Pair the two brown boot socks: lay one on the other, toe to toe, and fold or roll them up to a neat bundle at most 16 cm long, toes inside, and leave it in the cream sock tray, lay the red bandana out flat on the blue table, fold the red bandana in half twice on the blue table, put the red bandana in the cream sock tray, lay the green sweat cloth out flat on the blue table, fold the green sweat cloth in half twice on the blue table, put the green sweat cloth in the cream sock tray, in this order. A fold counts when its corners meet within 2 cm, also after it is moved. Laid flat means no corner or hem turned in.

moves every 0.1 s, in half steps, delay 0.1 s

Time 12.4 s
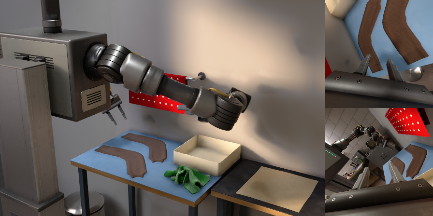C519 R518641651415514551550553568054e547609557 L447680723547588501415546473046e362585734

R466588534489482463500 L505544543482422494500e504546490
R466590532492480460500 L503538544482422493500e506544489
R464590528493476457500 L503534544480422493500
R463590526494472455500 L503532542479422491500
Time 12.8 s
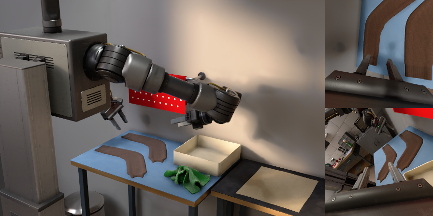C519 R511659658416539537553544572054e548608573 L448689732546587516446542427046e362595732

R465586525495468452500 L503526542478422490500
R465584525499466451500 L502524540479424487500
R469580528502462449500 L504520540479424485500e512532486
R467574529504458448500 L505518537479424485500
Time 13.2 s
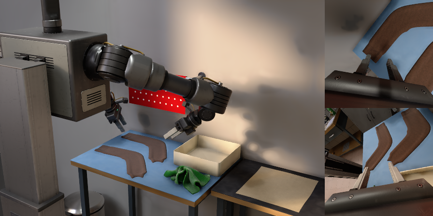C519 R503678663428567518547528584054e545608591 L449694741541587526498530405046e364603729

R470566532508456447500 L507512538478424483500
R470562537512454447500 L506512534478424483500
R471554540513454449500 L505508533480426483500
R474544537512458456500 L505506526482436484500e516522487
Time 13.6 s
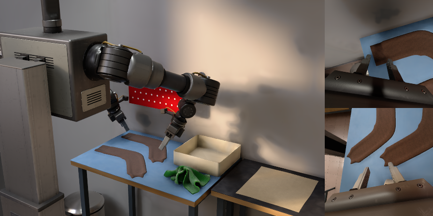C519 R497692670454589504523508597054e537607609 L450697749535588533552512415046e367610725

R479534533512464462500 L506504524485446485500e518516490
R484524524510474472500 L505502517489460489500
R489516515507482480500 L505502511492472492500
R494508507504490490500 L502500506496486495500
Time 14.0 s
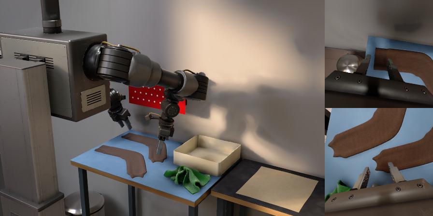C519 R493698676477597502501498600054e529607622 L451698753531588536579498438046e370614723

hold
R500500500
hold
R500502500 L500502500
R500514500 L500512500
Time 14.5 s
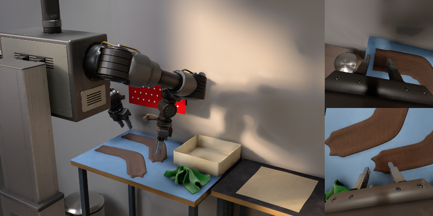C519 R492699677479598503498496600054e528607623 L451698754531588536581496442046e370615723

R502528499 L501526497
R502536499 L501536497
R502538499 L502540499
R504538498 L504536498
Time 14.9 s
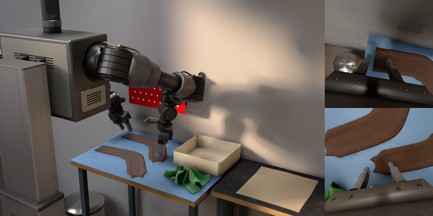C519 R493704677479598503498496600054e526609624 L451703754531588536581496442046e372617721

R502532499 L501532497
R502518499 L500518500
R501506502500500500500 L500506500
hold
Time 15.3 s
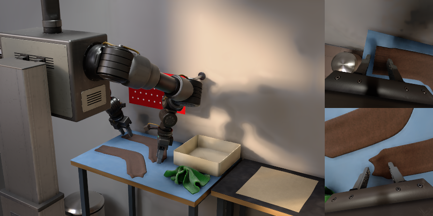C519 R493710677479598503498496600054e524613624 L452709754531588536581496442046e374621718

R500500500
L500500500501500502500
R500502500 L500502500
R500504500
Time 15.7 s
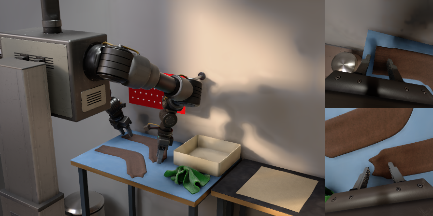C519 R493710677479598503498497600054e524613624 L452709754530588536581496441046e374621718

hold
hold
hold
R500504500500500500460 L500502500500500500460
R500504500500500500460 L500502500500500500460
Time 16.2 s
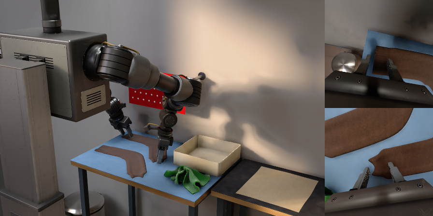C519 R493710677479598503498497600054e523613624 L452709754530588536581496441046e374621718

R500504500500500500460 L500502500500500500460
R499504498498500501490 L498502501500500500463
R499504498498500501490
R501504497498500501493 L499504503
